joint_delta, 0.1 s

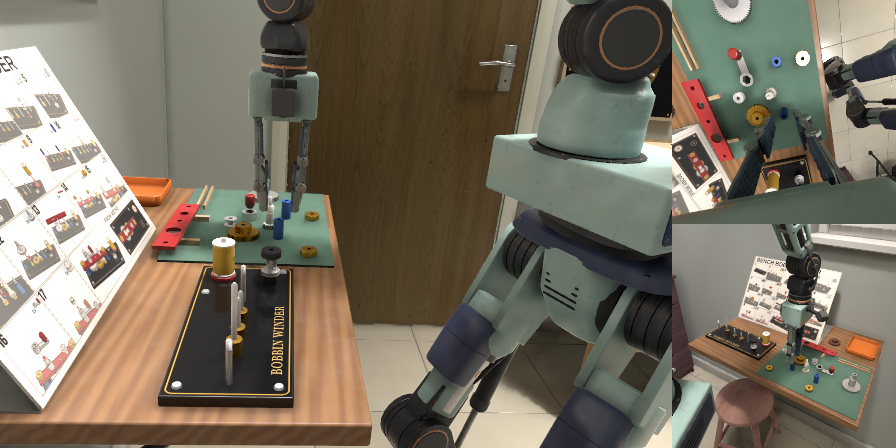R joints 31 29 -6 119 6 32 -108, 370 -248 873, 0 0 -100, -92 39 0, 35. Torso joints 359. Base. Camera 689 492 1137, -46 -81 -35, -88 47 7

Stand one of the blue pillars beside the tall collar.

R502507500500502493502500 B500500500
